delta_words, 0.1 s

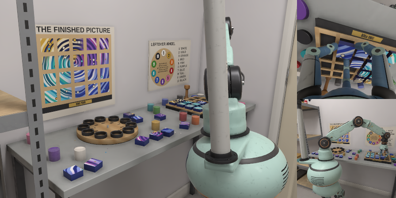R 408 384 1513, -1 100 -1, -86 -1 -50, 49, tips 0 -32 146, 28 16 146, -28 16 146. Base. Camera 1297, 1 25 97, 100 -2 0

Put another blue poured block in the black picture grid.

R down 8 tipaway 0 close 16t500511496i484491494m515493495
